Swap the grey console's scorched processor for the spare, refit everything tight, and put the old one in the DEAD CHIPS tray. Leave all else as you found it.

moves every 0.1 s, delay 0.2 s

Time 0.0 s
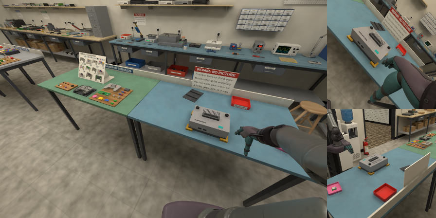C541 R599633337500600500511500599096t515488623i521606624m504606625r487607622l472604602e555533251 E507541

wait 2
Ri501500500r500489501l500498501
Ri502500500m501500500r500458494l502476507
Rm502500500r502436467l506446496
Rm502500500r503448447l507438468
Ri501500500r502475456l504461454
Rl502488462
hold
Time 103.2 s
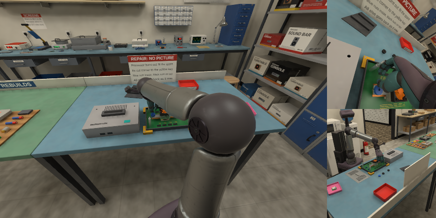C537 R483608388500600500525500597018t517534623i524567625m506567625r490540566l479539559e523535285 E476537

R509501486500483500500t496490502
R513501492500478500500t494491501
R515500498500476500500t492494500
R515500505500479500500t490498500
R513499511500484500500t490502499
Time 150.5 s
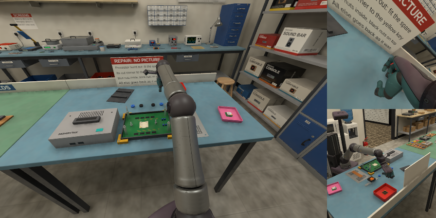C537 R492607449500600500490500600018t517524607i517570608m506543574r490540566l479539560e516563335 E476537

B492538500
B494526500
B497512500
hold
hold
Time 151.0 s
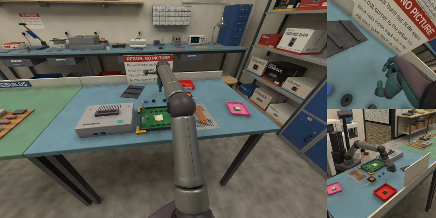C537 R492607449501600500490500600018t517524607i517570608m506543574r490540566l479539560e516563336 E476537

hold
hold
hold
hold
hold
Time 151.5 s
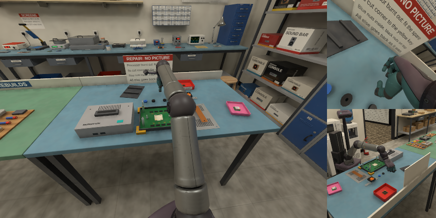C537 R492607449500600500490500600018t517524607i517570608m506543574r490540566l479539560e515563335 E476537

R519499493500501500500
R538498486500502500500
R559497479500503500500
R570497475500504500500
R575498473500504500500
R577498473500504500500
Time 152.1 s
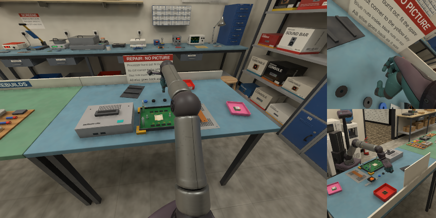C537 R503607445500600500492500600018t517524607i517570608m506543574r490540566l479539560e522556329 E476537

R577498472500504500500
R577498472500505500500
R576497472500505500500
R577497473500505500500
R577497473500504500500
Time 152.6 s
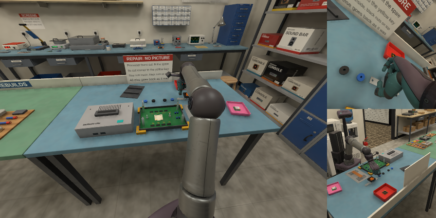C537 R533607435500600500498500600018t517524607i517570608m506543574r490540566l479539560e534549318 E476537

R577497473500504500500
R577498472500504500500
R577497472500504500500
R577497472500505500500
R577497472500505500500
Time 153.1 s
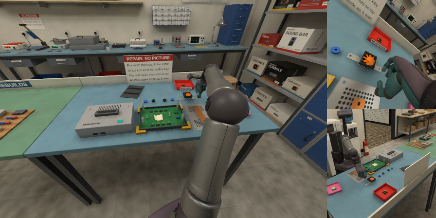C537 R563606425500600500504500600018t517524607i517570608m506543574r490540566l479539560e544547311 E476537

R576498472500505500500
R577498472500504500500
R577498472500504500500
R576497473500504500500
R571497474500504500500
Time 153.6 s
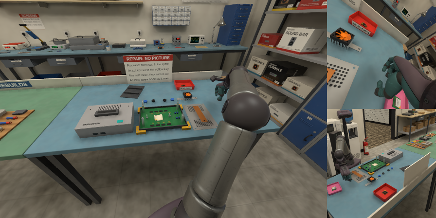C537 R593605415500600500510500599018t517524607i517570608m506543574r490540566l479539560e555549308 E476537

R563498477500504500500
R543498483
R524499490
hold
hold
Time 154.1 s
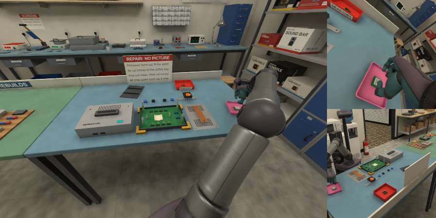C537 R617605407499600500515500599018t517524607i517570608m506543574r490540566l479539560e564554308 E476537

hold
hold
R499499499
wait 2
R499511500500499499500
R499523500
R499532500500498499500
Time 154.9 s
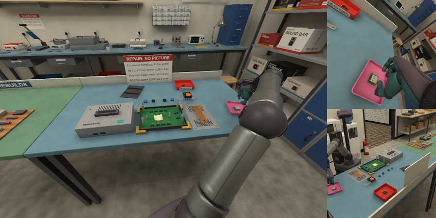C537 R619605406500600500515500599018t517524607i517570608m506543574r490540566l479539560e564554308 E476537

R499533500500498500500
R499524500
hold
hold
hold
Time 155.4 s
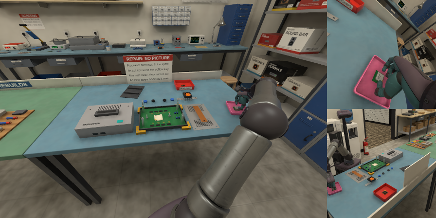C537 R618616407500600500513500599018t517524607i517570608m506543574r490540566l479539560e566555309 E476537

R500499499
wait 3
R500500499
R500502499
R499504499
R499505499
R499506499
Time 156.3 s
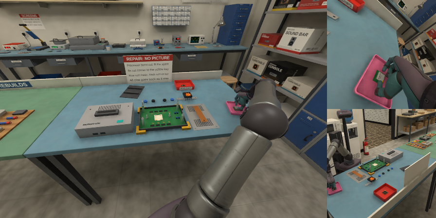C537 R619617407500600500513500599018t517524607i517570608m506543574r490540566l479539560e566556309 E476537

R500506499
R500507499
R500507499
R499506499
Ri500499499
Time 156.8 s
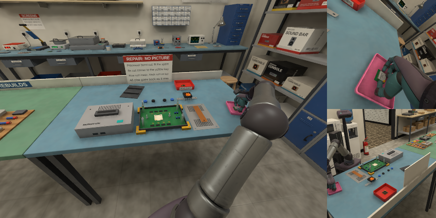C537 R619619407500600500513500599018t517524607i517570608m506543574r490540566l479539560e566556309 E476537

R500499499
hold
hold
Ri500498500
R499499499
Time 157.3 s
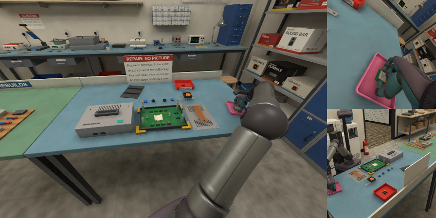C537 R619620407500600500513500599018t517524606i517570608m506543574r490540566l479539560e566556309 E476537

Rt500501501
Rt501501501
R499499499i500499499
Rt501505500
hold
Rt500503500
Rt499500499i500498500
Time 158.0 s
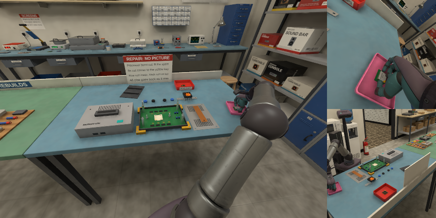C537 R619619407500600500513500599014t517527607i517570607m506543574r490540566l479539560e566556309 E476537

Rt500501498i501496499m500500497r500500497l500500498
Rt500503498i501494498
R500498499t501505498m500500497r500500497l501500497
R500496499i501495499m500500497r500500497l501501497
R500494499t501505499m500500497r500500497
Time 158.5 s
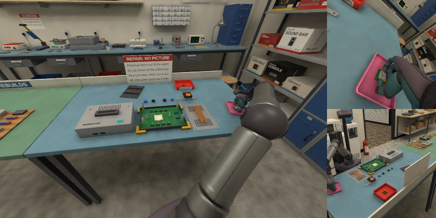C537 R618620407500600500513500599011t517528605i518566606m506543571r490540563l479539558e566556309 E476537

R499491499t500505499m500500497r500500497l500500498
R499488499t500506498i500494498m500500497r500500497l500500498
R499485499t500506498m500500497l500500498
R499483499m500500497r500501497l500501498
R500483499
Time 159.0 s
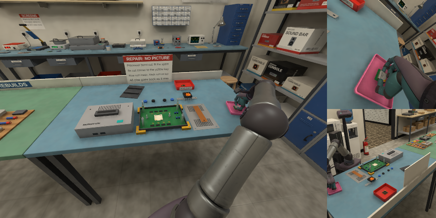C537 R619617407500600500513500599011t518529606i517566607m506543567r490540559l479540554e566555309 E476537

R499486499i501494498m500501498l500501498
Rm500501498r499501499
hold
R499497499
Rm500501499r500501499l500501499
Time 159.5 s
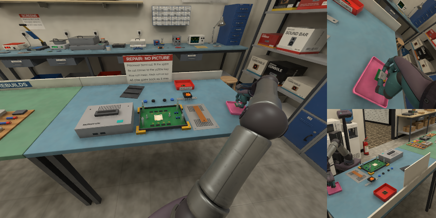C537 R619612407500600500513500599011t518529606i517566607m506544563r490542557l478541551e565555309 E476537

hold
hold
hold
R484498496500504500500
R468497493500509500500
R447495490500515500500
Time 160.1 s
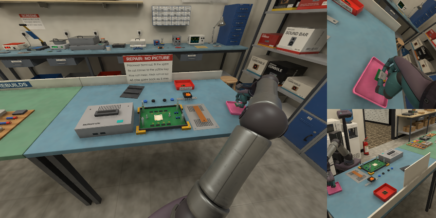C537 R617612406500600500514500599012t517529606i517566607m506545562r490542556l478542551e564555308 E476537

R435494487500519499500
R428494486500521499500
R425494484500522500500
R424494484500522500500
R424494484500522500500
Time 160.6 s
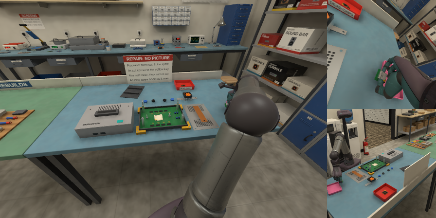C537 R592610402500600500539500592012t517529606i517566607m506545562r490542556l478542551e544542300 E476537

R424493484500522500500
R424494485500523500500
R424494485500523500500
R424495485500523500500
R424494485501523500500
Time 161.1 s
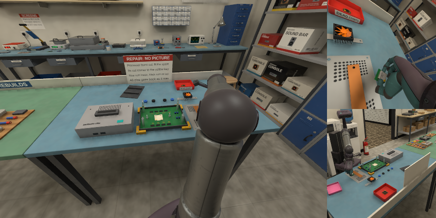C537 R562608396500600499565500576012t517529606i517566607m506545562r490542556l478542551e526536290 E476537

R424495485501523500500
R424495485500523500500
R424496485500523500500
R424496485500523501500
R424497485500523501500
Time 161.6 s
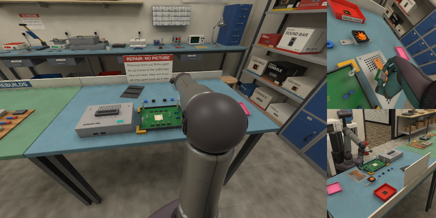C537 R535607391501600500583500556012t517529606i517566607m506545562r490542556l478542551e519535287 E476537

R424498485500523501500e484506521
R424499485500522500500
R425502485499522500500
R429506486499521501500
R447517489499516501500
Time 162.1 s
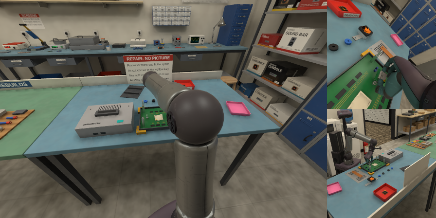C537 R506606385501600500596499529012t517529606i517566607m506545562r490542556l478542551e513537294 E476537

R468526493
R486524496
hold
hold
hold
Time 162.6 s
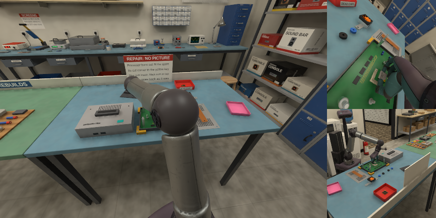C537 R492613382500600500599500515012t517529606i517566607m506545562r490542556l478542551e506540300 E476537

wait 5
R502500500
hold
R502500500500501500500
hold
hold
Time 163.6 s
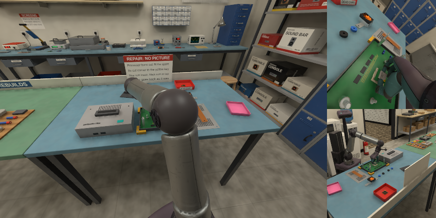C537 R492614382500600499599500515012t517529606i517566607m506545562r490542556l478542551e506540300 E476537

hold
R501500499497499503500
R501501498494499505500
R501502498491499507500
R501502498490499507500
R501503498492499506500
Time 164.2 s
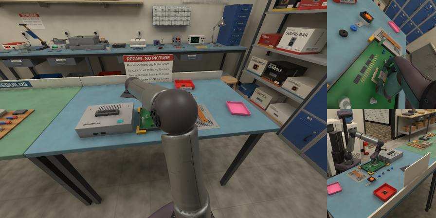C537 R492614382497600496599503515012t517529606i517566607m506545562r490542556l478542551e507541301 E476537

R501504499
R501504499
R501502500
R503501503
R505500505501500499500
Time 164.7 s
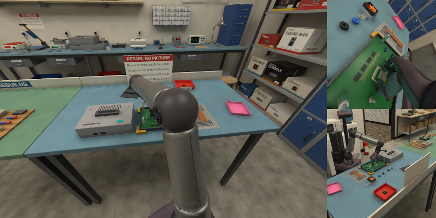C537 R491616381491599488598511515012t517529606i517566607m506545562r490542556l478542551e507541303 E476537

R505500505504500497500
R503501502507500495500
R502502500509500494500
R501502500510500493500
R501502499508500495500
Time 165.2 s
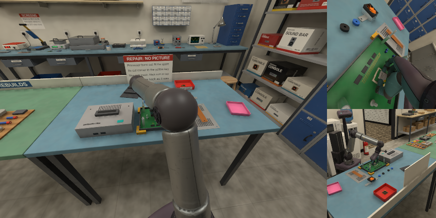C537 R493616383494599492599507515012t517528606i517565607m506545562r490542556l478542551e507541303 E476537

R501502499
R500501498
hold
R500500498
hold
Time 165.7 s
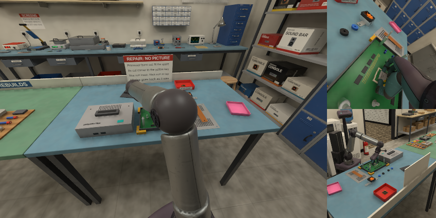C537 R492617383500600500599500516012t517528606i517565607m506545562r490542556l478542551e506541301 E476537

hold
hold
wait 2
Rt500505498i501495498
Rt500502499i500498499
Rt500499500i500501500
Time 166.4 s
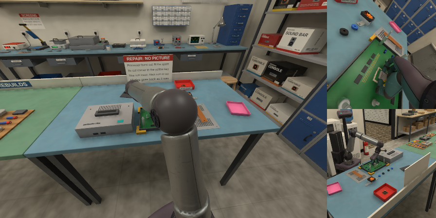C537 R492617382500600500599500516012t517528606i518565607m506545562r490542556l478542551e506541300 E476537

Rt500496501i500503500
Rt500495501i500504500
Rt500497500
hold
hold
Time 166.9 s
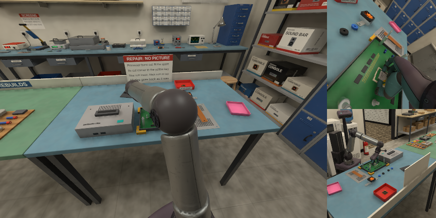C537 R492617382500600500599500516018t517524607i517569607m506545562r490542556l478542551e506541300 E476537

hold
Ri499500500
hold
R501499499
R501498499
R501494499
R501490499m500499504r500498502l500499501
R501484500m500499506r500498506l501498505
R501480500r500500505l500498504
R501477500m500500506r500500504l501499506
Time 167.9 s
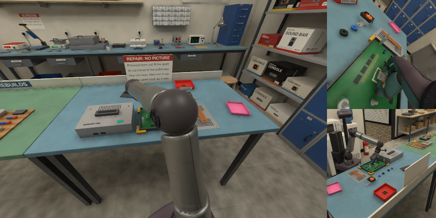C537 R492615382500600500599500516018t517524607i517570607m506544566r490541558l478541552e506540300 E476537

R501478499m500500505r500500502
R501483499m500499505r500500502l501500504
Rr500500502l500500502
Rr500500502
Rm500500501r500500502
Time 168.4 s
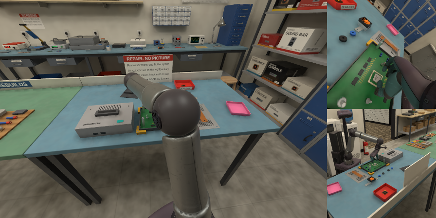C537 R492607382500600500599500516017t517524607i517570607m506543573r490541563l479539559e507540298 E476537

hold
Rr500499501
Rr500499501
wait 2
R518499502500501500500
R536499504t499495500i499506500
R556498507t498492500i499508500
R566498509
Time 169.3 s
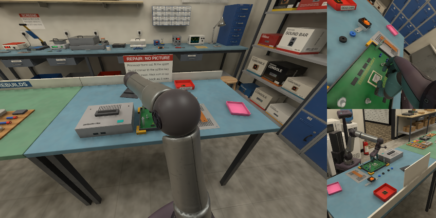C537 R494607382500600500599500515017t517524607i517570607m506543574r490540566l478539559e508539298 E476537

R572499510500501500500t500496500
R574499510
R576500510t500499500
R575501509500501499500
R576503509l500500501
